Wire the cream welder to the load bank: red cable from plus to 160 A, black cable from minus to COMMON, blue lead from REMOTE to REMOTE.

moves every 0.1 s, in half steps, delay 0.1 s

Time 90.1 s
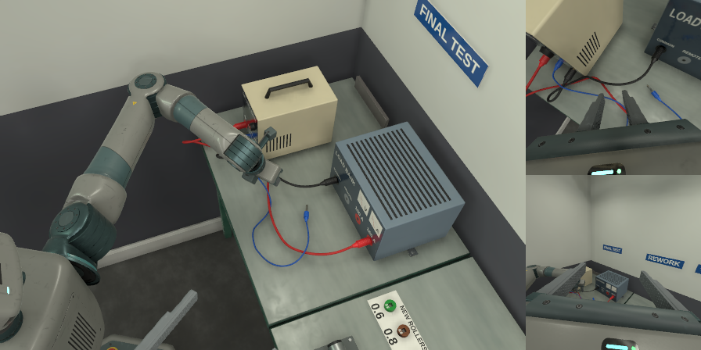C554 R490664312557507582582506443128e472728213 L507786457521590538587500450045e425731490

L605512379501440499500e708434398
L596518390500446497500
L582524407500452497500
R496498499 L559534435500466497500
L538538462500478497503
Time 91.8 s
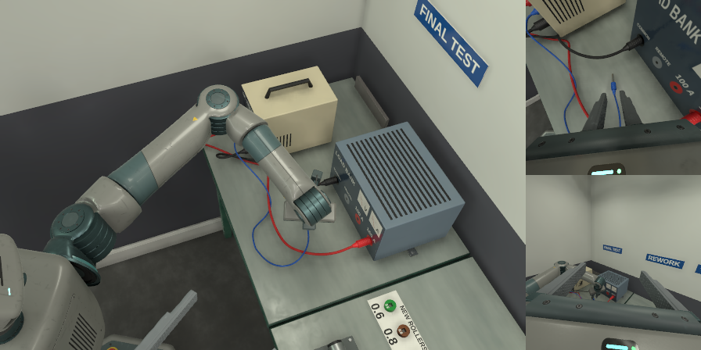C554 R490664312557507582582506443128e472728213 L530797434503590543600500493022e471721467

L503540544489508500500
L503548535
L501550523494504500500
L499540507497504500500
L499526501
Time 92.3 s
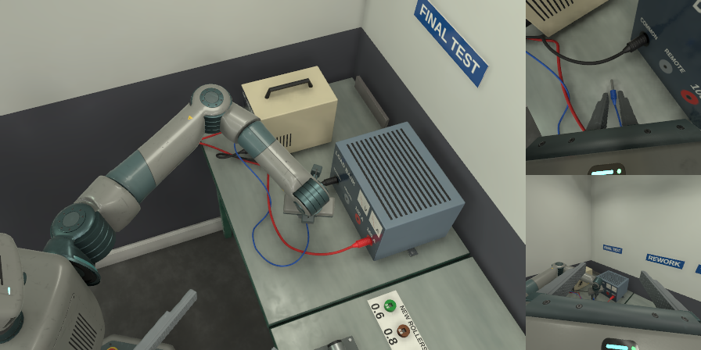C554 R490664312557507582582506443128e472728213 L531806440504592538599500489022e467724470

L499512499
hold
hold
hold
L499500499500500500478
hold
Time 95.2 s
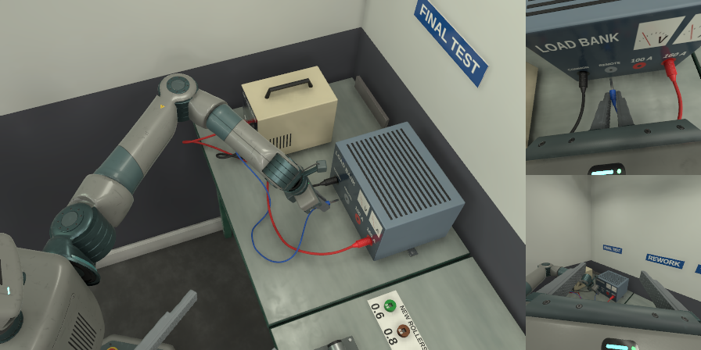C554 R490664312557507582582506443128e472728213 L544797442549586517533500406014e445727483

hold
hold
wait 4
L500496497
L504496498
L508498500
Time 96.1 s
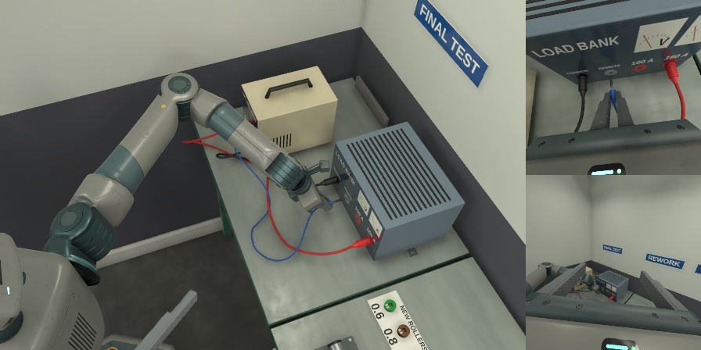C554 R490664312557507582582506443128e472728213 L546797443549586517532500405014e446726483

L513498501
L513498501499500499500
L513496501
L511496502
L511496502
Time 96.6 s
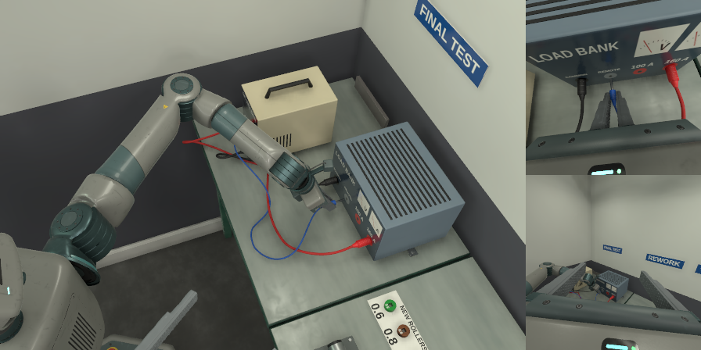C554 R490664312557507582582506443128e472728213 L548797443549586516532500405014e447726482

L513496504
L513496504
L513496504
L513496504
L513496504
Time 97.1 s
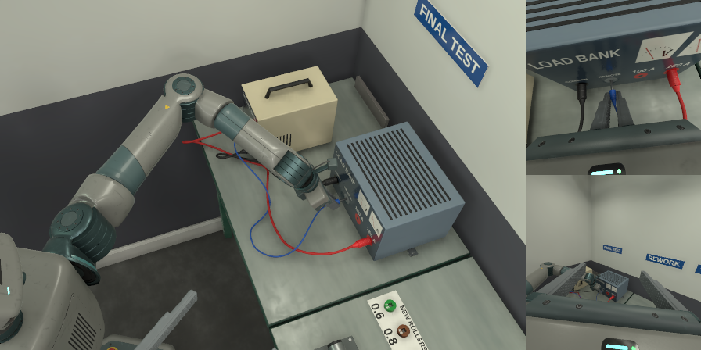C554 R490664312557507582582506443128e472728213 L551797444549586516532500405014e449726481

L511496502
L513496504
L516496504
L517496505
L517496505
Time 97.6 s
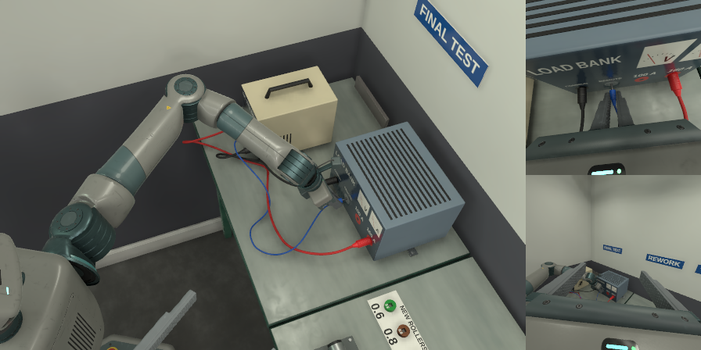C554 R490664312557507582582506443128e472728213 L553797445548586516532500405014e451725481

L517496505
L520496505
L522496506
L526496507
L524496506
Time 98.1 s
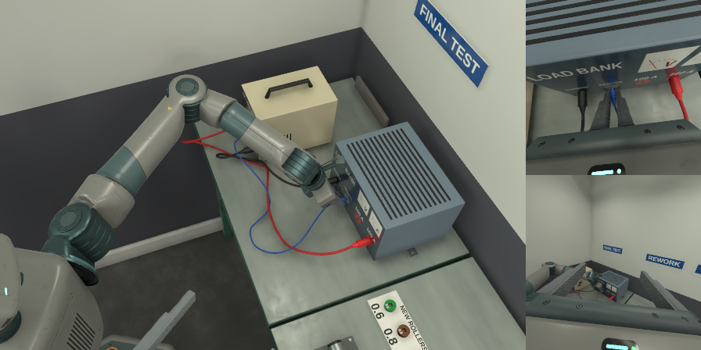C554 R489664312557507582582506443128e472728213 L555797446548587516532500405014e452725480

L524496506
L522496506
hold
L516496504
L511496502
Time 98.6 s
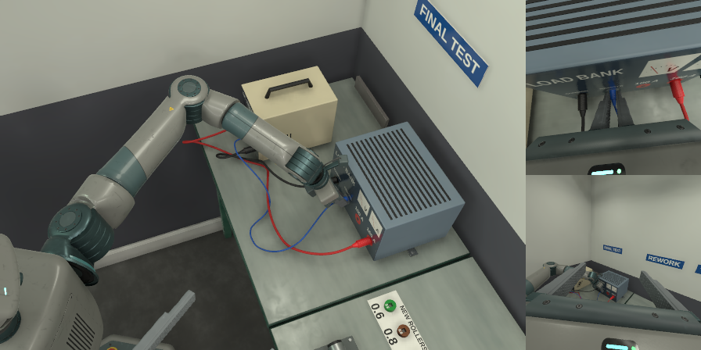C554 R489664312557507582582506443128e472728213 L557797446547587516532500405014e453725479

L507496501
L503496500
L499496499
L496496496
L494496495
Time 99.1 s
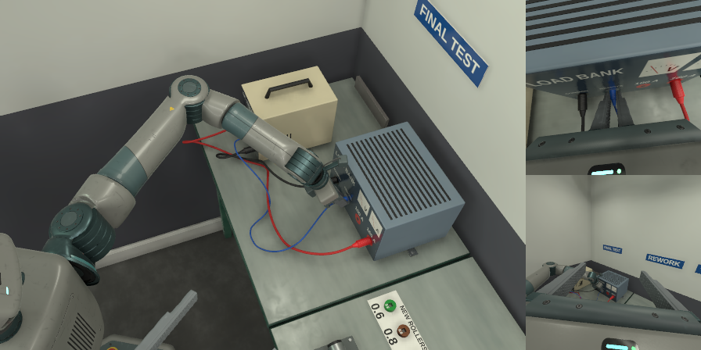C554 R490664312557507582582506443128e472728213 L557797446548586516532500405014e453725479

hold
L494494495
hold
hold
L493490496500502500510
L491484495500502500511
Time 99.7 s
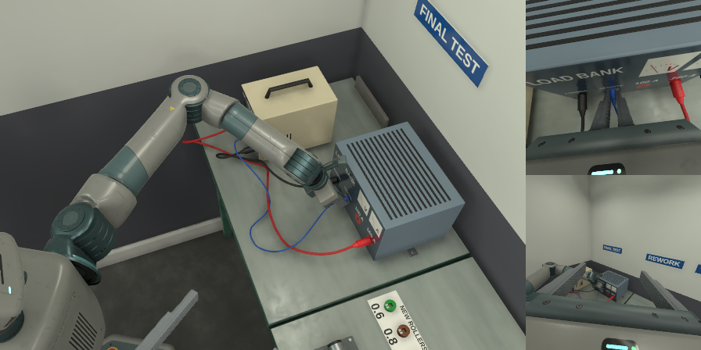C554 R490664312557507582582506443128e472728213 L557797446549586516532500405014e452725480

L486466492
L480448492501500499505
L467424489
L451402482501500496509
L430390476501500496500
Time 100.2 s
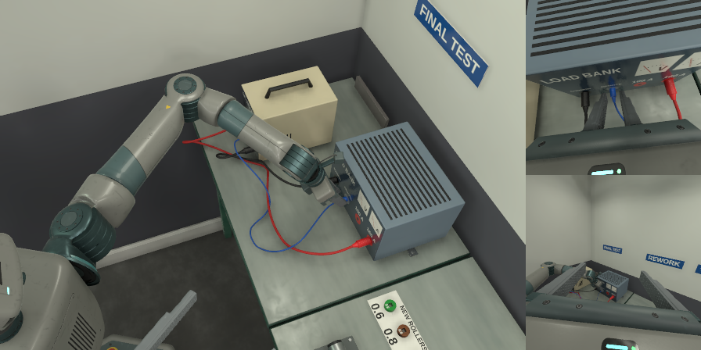C554 R490664312557507582582506443128e472728213 L554791445549586516532500405030e450724481

L414382470501500493507
L408388470504500493500
L411400470504500493503
L430424476
L448446482503500497500
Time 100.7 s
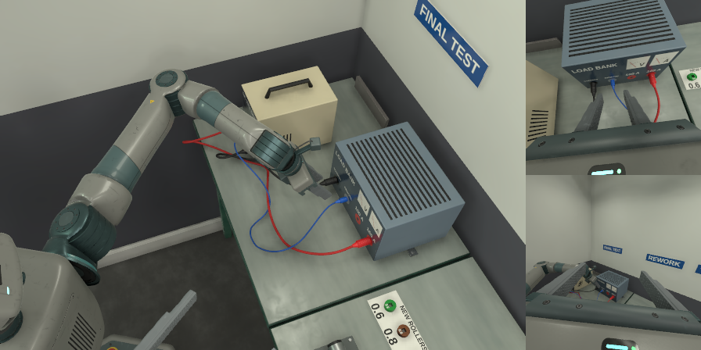C554 R490664312557507582582506443128e472728213 L539770440553583517532500405049e440724485

L470468489501500499500
hold
L493492496
hold
hold
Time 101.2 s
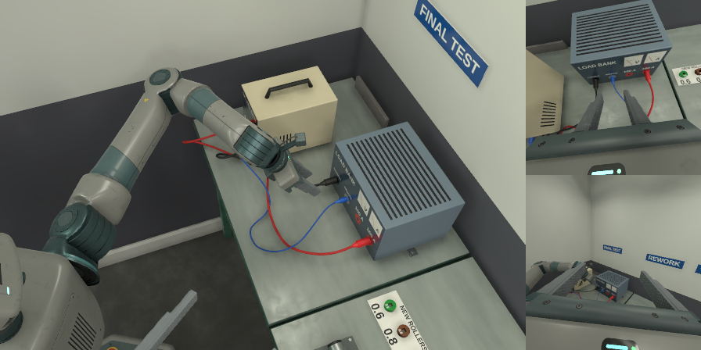C554 R490664312557507582582506443128e472728213 L533763438555582518532500405049e438724486

hold
hold
hold
hold
hold
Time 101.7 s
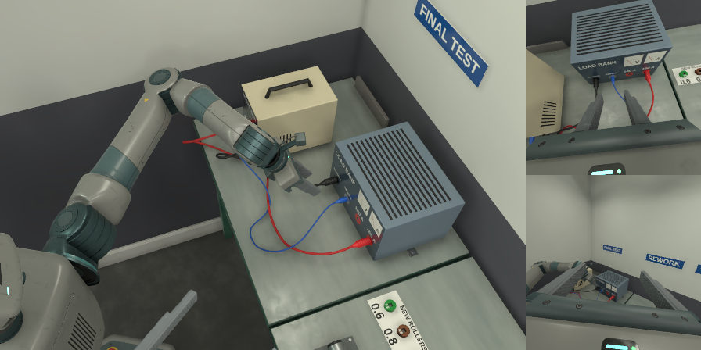C554 R490664312557507582582506443128e472728213 L533763438554582518532500405049e438724486

hold
hold
hold
hold
hold
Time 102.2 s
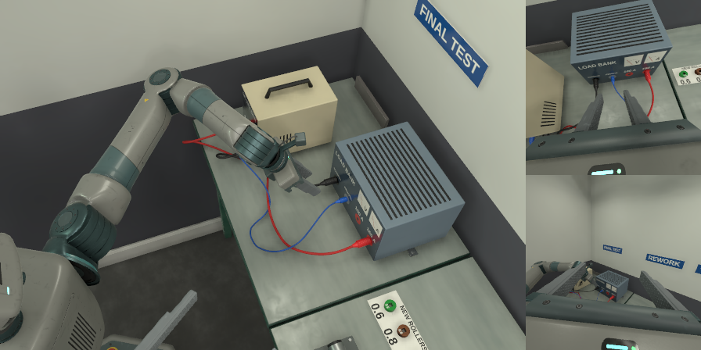C554 R490664312557507582582506443128e472728213 L533763438554582518532500405049e438724486

done
